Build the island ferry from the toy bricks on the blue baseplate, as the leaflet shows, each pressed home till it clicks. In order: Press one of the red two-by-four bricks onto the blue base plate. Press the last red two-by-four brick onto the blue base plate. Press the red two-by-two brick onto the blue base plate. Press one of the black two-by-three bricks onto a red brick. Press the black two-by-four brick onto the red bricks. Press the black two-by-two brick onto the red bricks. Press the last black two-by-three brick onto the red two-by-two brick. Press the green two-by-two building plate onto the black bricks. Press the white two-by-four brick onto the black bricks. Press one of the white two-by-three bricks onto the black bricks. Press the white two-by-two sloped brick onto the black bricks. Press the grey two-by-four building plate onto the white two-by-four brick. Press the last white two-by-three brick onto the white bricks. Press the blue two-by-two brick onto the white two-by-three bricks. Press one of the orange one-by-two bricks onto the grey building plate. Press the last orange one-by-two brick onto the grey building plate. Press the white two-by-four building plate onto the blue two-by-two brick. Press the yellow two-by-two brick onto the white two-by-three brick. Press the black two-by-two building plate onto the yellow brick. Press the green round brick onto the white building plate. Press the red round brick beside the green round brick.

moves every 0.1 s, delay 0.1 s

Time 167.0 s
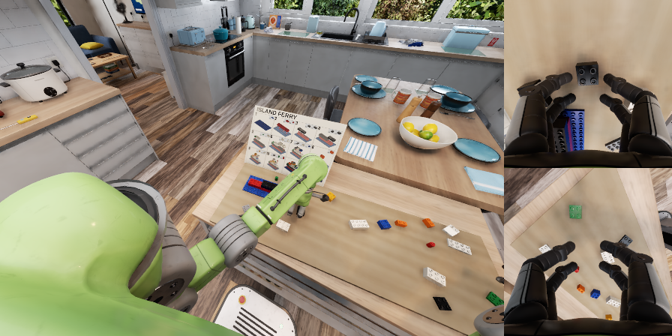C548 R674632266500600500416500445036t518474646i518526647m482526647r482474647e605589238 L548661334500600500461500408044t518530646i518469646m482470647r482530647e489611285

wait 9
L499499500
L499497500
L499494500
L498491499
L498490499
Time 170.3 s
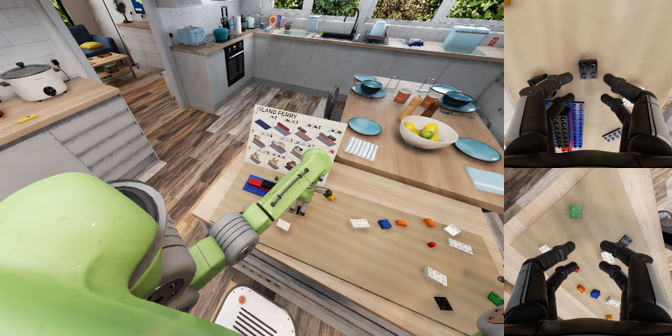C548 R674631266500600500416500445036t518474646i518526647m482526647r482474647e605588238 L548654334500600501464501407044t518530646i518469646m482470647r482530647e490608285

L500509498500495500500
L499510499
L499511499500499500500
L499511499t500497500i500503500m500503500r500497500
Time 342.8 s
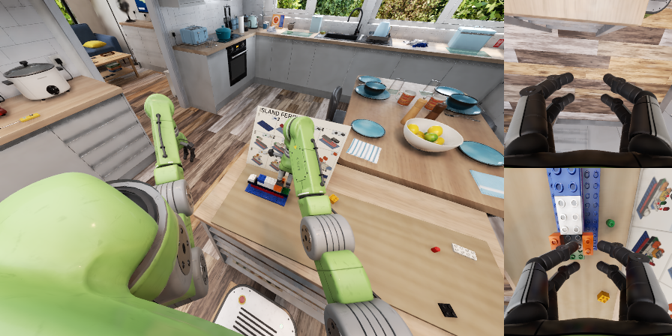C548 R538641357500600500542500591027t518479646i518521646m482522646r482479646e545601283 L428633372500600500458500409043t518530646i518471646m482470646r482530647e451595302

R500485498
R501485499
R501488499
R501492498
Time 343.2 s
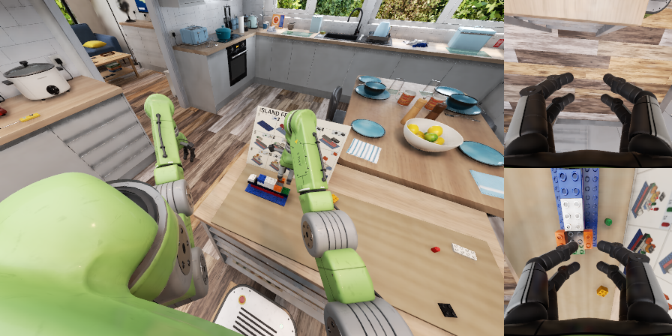C548 R538636357499600500542500591027t518479646i518521646m482522646r482479646e545598284 L428633372500600500458500409043t518530646i518471646m482470646r482530647e451595302

hold
R500499498
hold
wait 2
B500496500
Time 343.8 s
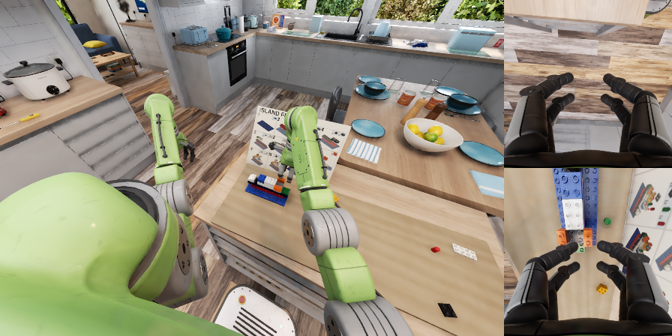C548 R538634357500600500542500591027t518479646i518521646m482522646r482479646e545597284 L428633372500600500458500409043t518530646i518471646m482470646r482530647e451595302

B500484500
B499467501
B499454501
B499449501
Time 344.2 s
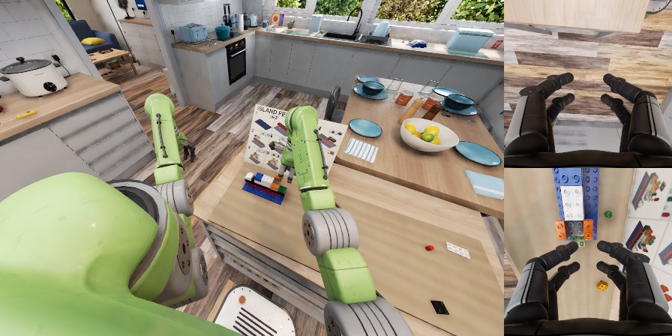C548 R540634356500600500542500591027t518479646i518521646m482522646r482479646e548597282 L430634371501600499457500410043t518530646i518471646m482470646r482530647e454595300

B499454501
B499466501
B500484501
hold
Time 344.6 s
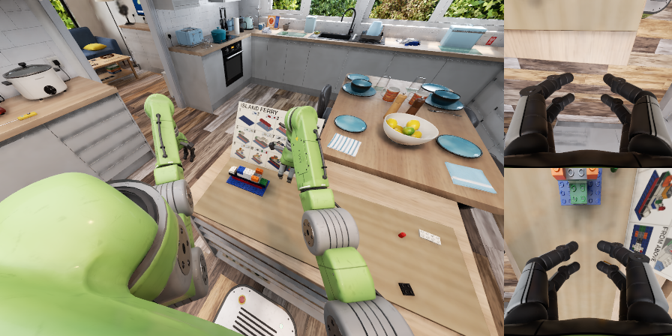C548 R536634358499600501541500591027t518479646i518521646m482522646r482479646e541597287 L427632373499600500458500409043t518530646i518471646m482470646r482530647e447595305

hold
hold
hold
hold
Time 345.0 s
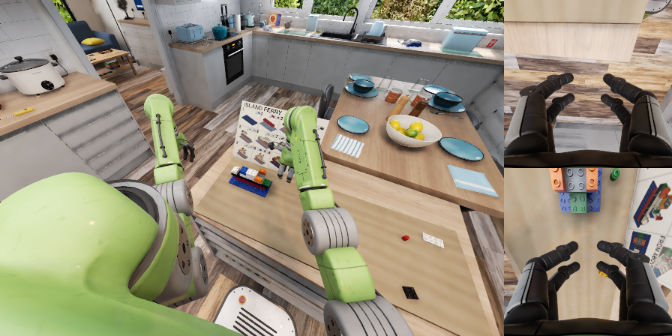C548 R538634357500600500541500591027t518479646i518521646m482522646r482479646e547597283 L429634372501600499458500409043t518530646i518471646m482470646r482530647e453595301

hold
hold
hold
hold
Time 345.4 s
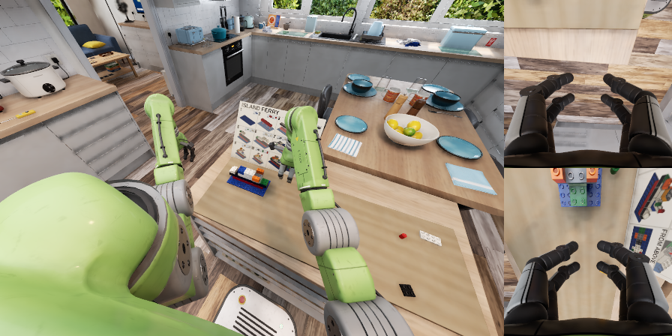C548 R537634358499600500542500591027t518479646i518521646m482522646r482479646e544597285 L428633372500600500458500409043t518530646i518471646m482470646r482530647e450595303

hold
R505499496t500495500i500505500m500504500r500495500
R510499494
R517499492m500504500
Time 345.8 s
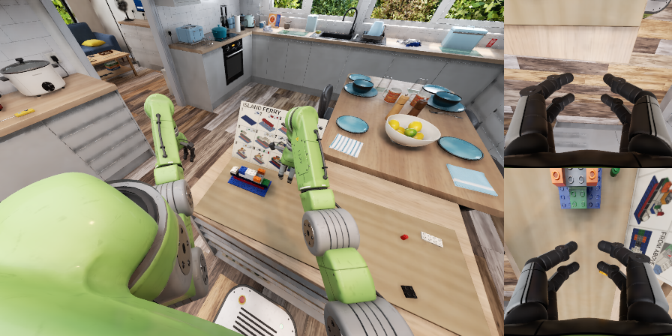C548 R539634357500600500542500591032t518476646i518524646m482523646r482476646e546597284 L429633372500600500458500409043t518530646i518471646m482470646r482530647e451595302

R523499490i500501500e511497491
R530499486500501500500
R538499483
R545501480
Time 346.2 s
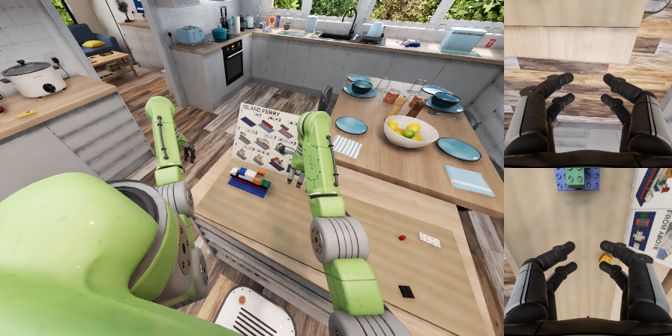C548 R551636352499600501542500591036t518474646i518526646m482526646r482474646e552600278 L428636372500600500457500410043t518530646i518471646m482470646r482530647e451597302

R551499479500501500500
R554499478
R554499477499502500500
R553499477
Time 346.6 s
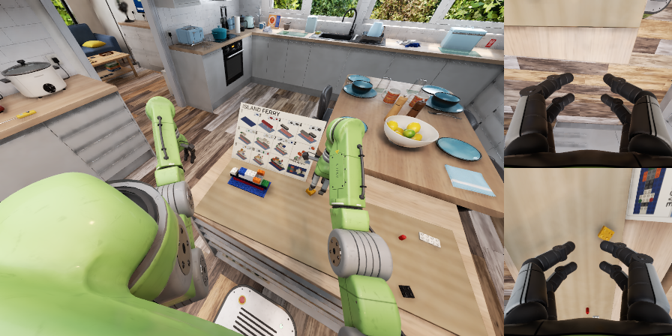C548 R569636345499600501543499590036t518474646i518526646m482526646r482474646e558601273 L428635372500600500457500409043t518530646i518471646m482470646r482530647e451597302

R553499478499501499500
R553500478499501499500
R554499478
R553500477500501500500
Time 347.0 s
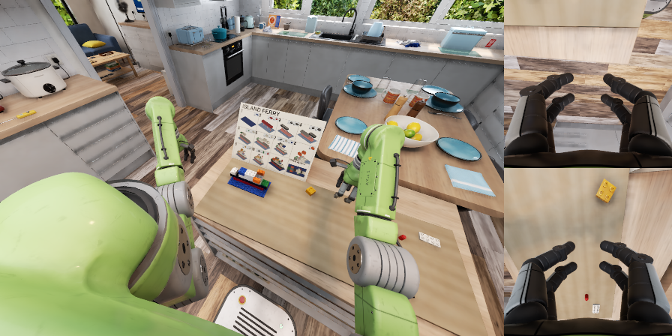C548 R594636335499600500545500589036t518474646i518526646m482526646r482474646e570600267 L428635372500600500458500409043t518530646i518471646m482470646r482530647e451597302

R553499477500501500500
R553500477500502499500
R554499478
R553499478
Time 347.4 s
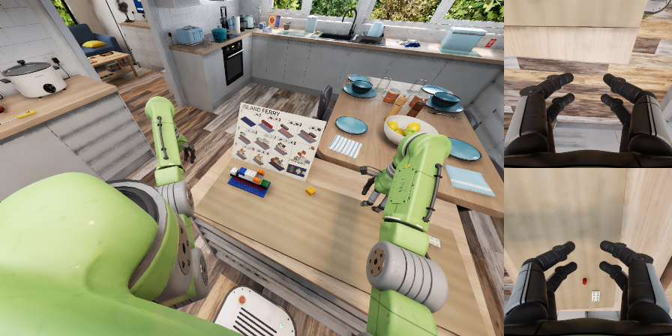C548 R613636328499600501547500588036t518474646i518526646m482526646r482474646e576600264 L428635372500600500457500409043t518530646i518471646m482470646r482530647e450597303

R553499478500501500500
R553500477
R553500477500501499500
R553503478500501499500
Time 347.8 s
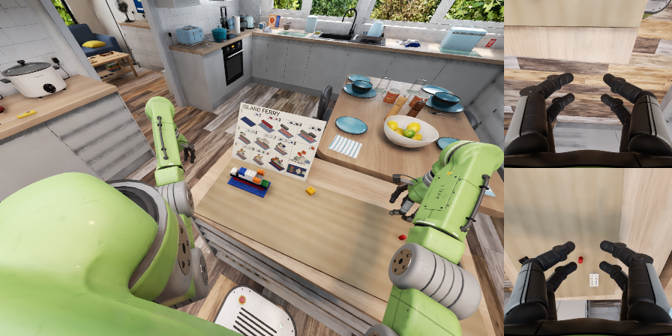C548 R634636319499600500548500588036t518474646i518526646m482526646r482474646e587598262 L428635372500600500458500409043t518530646i518471646m482470646r482530647e450597303

R553507478500502499500
R553514478
R551519478
R547524480
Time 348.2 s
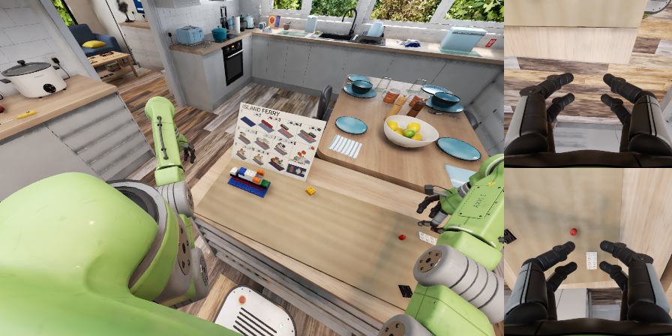C548 R656641310499600500549501587036t518474646i518526646m482526646r482474646e600597261 L428635372500600500458500409043t518530646i518471646m482470646r482530647e450597303

R542527482501501499500
R534526485
R526523489501501498500
R516518493
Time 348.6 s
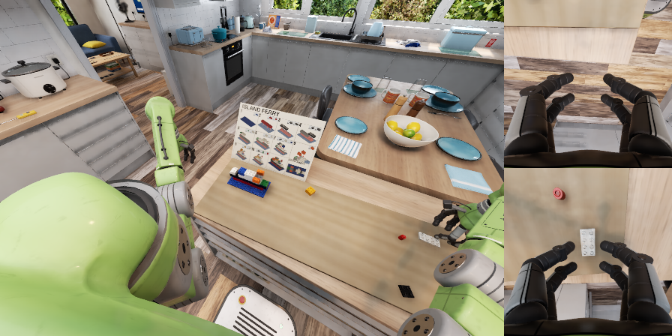C548 R674652303499600500550501587036t518474646i518526646m482526646r482474646e611598259 L428635372500600500458500409043t518530646i518471646m482470646r482530647e450597303

R509513496
R504507498
R500503499
R499501499
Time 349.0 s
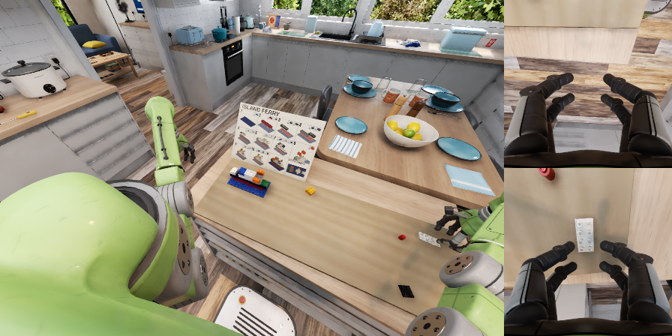C548 R677656302500600500550500586036t518474646i518526646m482526646r482474646e613599258 L428635372500600500458500409043t518530646i518471646m482470646r482530647e450597303

R499500499500500500500
hold
hold
hold
hold
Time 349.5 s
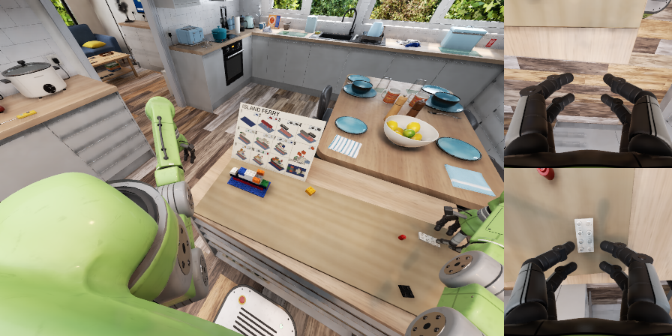C548 R677657302500600500550500586036t518474646i518526646m482526646r482474646e613599258 L428635372500600500458500409043t518530646i518471646m482470646r482530647e450597303

R498499499
hold
R498499499
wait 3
R498499498t500505500i500495500m500495500r500504500
R498500497500499500500
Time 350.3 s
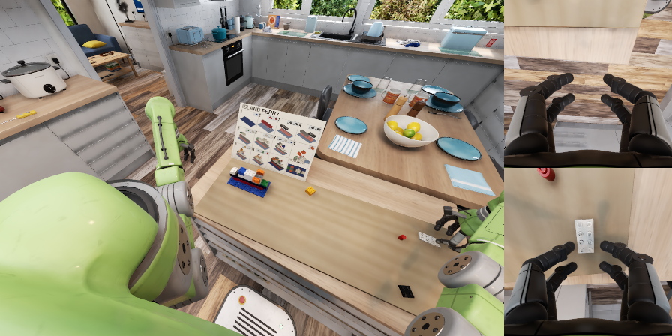C548 R676656302500600500550500586036t518474646i518526646m482526646r482474646e613599258 L428635372500600500458500409043t518530646i518471646m482470646r482530647e450597303

R497503497t500504500r500504500
R497506497500498500500t500503500i500496500m500496500r500504500
R497508498r500502500
R498509498t500506498i500491497m500491497r500509497
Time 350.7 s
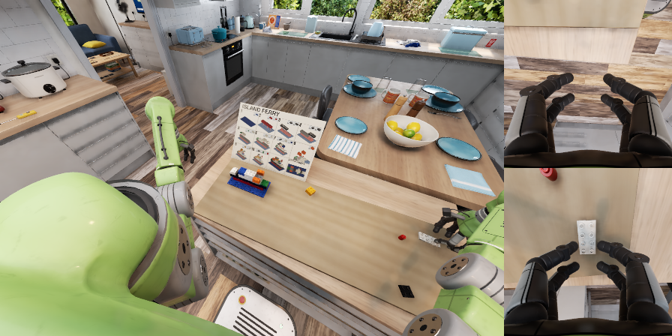C548 R675658302500600500549500587026t518479646i518521646m482521646r482478646e612600258 L428635372500600500458500409043t518530646i518471646m482470646r482530647e450597303

R499509499t500501500i500499500m500499500r500501500
R499509499t500504499i500494499m500494499r500506499
R499506499t500499502i500501502m500501502r500498502
R499503499t500503501i500497501m500497501r500502501
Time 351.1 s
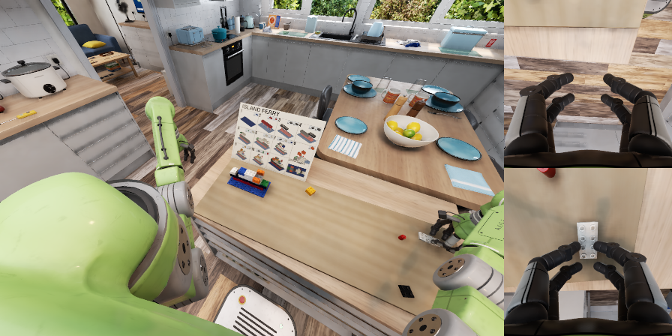C548 R675662302500600500548500588015t518484646i518515645m482515645r482484645e612602258 L428635372500600500458500409043t518530646i518471646m482470646r482530647e450597303

Rt500503501i500502501m500497501r500503501
R499500499t500505500m500495500
Rt500505500m500495500r500505500
Rt500505500m500495500r500505500
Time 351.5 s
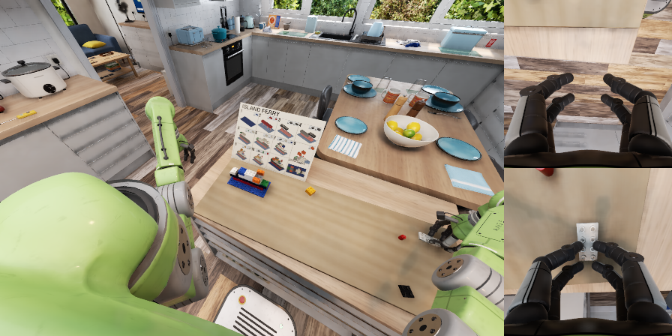C548 R675663302500600500548500588013t518487647i518516647m482512647r482486647e612602258 L428635372500600500458500409043t518530646i518471646m482470646r482530647e450597303

Rt500506500m500495500r500505500
Rt500506500m500495500r500505500
Rm500496500r500505500
Rt500503499i500497499m500497499r500502499
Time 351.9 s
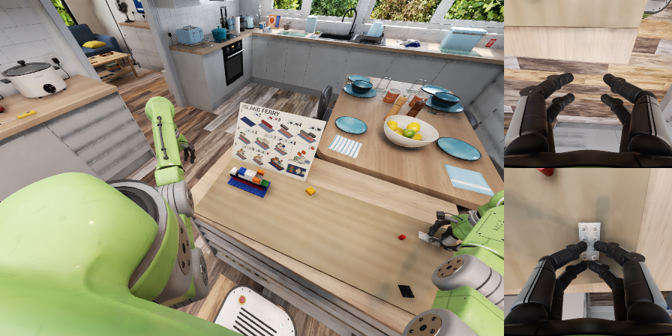C548 R675663302500600500548500588008t518493647i518517647m482507647r482491647e612602258 L428635372500600500458500409043t518530646i518471646m482470646r482530647e450597303

Rt500507496i500489496m500491495r500509495
Rt500511494i500482493m500484491r500516492
R499499499t500514493i500478491m500481490r500519490
R499497499t500510495i500484494m500487494r500513494
R499494499t500506497i500490497m500493497r500507497
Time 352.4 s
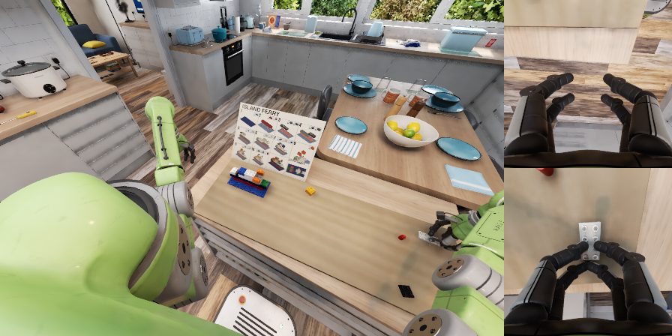C548 R675663302500600500548500588007t518494647i518517647m482504646r482494646e612602258 L428635372500600500458500409043t518530646i518471646m482470646r482530647e450597303

R500490498
R500488498
R499488499i500489496
R499488499
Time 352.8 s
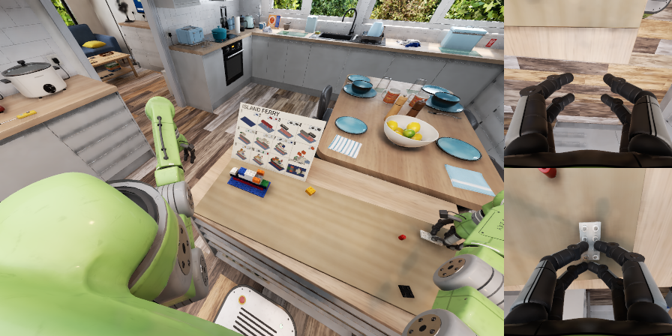C548 R675660301500600500548500588007t518494647i518517647m482505646r482493646e612601258 L428635372500600500458500409043t518530646i518471646m482470646r482530647e450597303

R499489499
R499492499
R499495499
hold
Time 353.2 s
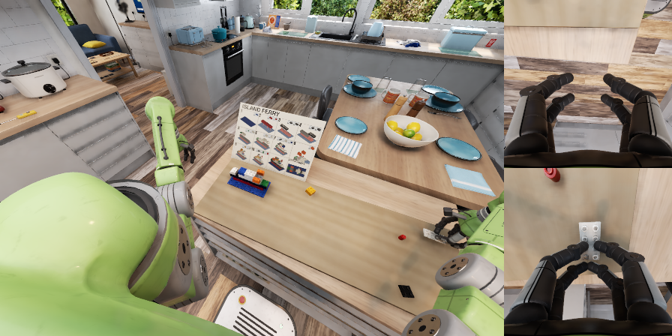C548 R675656302500600500548500588007t518494647i518517647m482505646r482493646e612600258 L428635372500600500458500409043t518530646i518471646m482470646r482530647e450597303

hold
hold
hold
B500506500
B500518500
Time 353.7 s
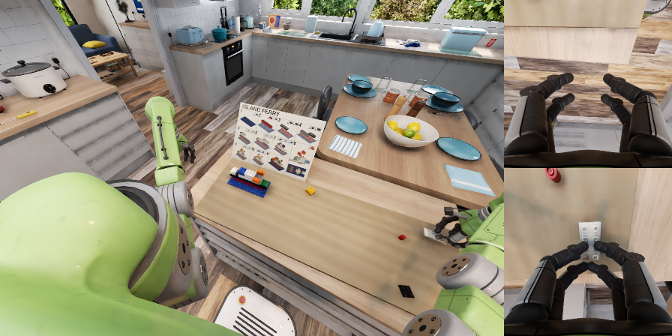C548 R675655302500600500548500588007t518494647i518517647m482505646r482493646e612600258 L428635372500600500458500409043t518530646i518471646m482470646r482530647e450597303

B500532499
B500544499
B500553500
B500559500
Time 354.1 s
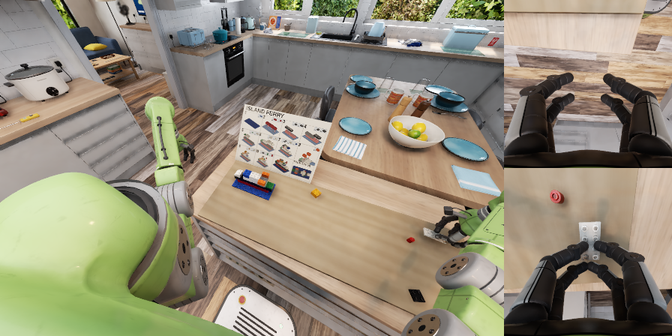C548 R674656302499600500548500588007t518494647i518517647m482505646r482493646e607600260 L427635373500600500458500409043t518530646i518471646m482470646r482530647e445597305

B500560500
B500559500
B500554500
B500547499
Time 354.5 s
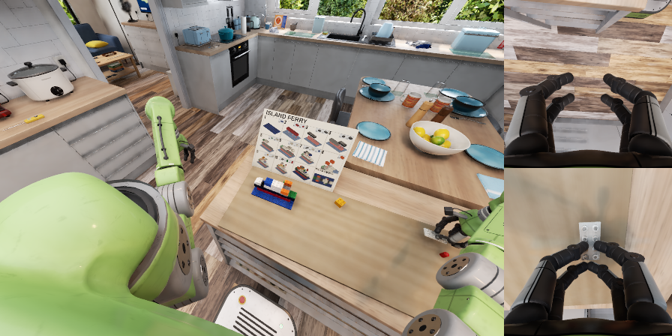C548 R676655301500600500548500588007t518494647i518517647m482505646r482493646e613600257 L428635372500600500457500409043t518530646i518471646m482470646r482530647e451597302

B499536499
B499524500
R502501497
hold
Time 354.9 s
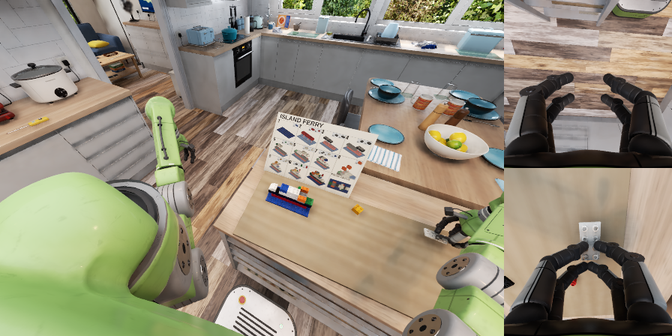C548 R676655301500600500548500588007t518494647i518517647m482505646r482493646e614600257 L429636372501600500458500409043t518530646i518471646m482470646r482530647e452597301

hold
hold
hold
hold
